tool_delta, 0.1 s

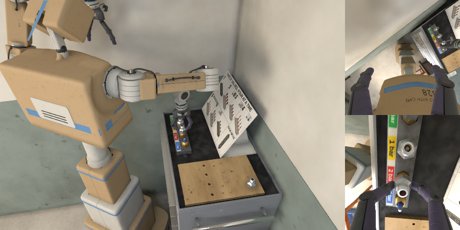R 2 866 950, -1 100 -1, 98 1 19, 29, tips 0 -23 145, 0 23 146. L -364 406 1099, 0 100 0, 91 0 -42, 126, tips 0 75 146, 0 -74 147. Base. Camera 941, -4 63 78, 100 6 0

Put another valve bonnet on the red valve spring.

R501500506500500500485t500527488i500461481 L500500500500500500500 B500500500
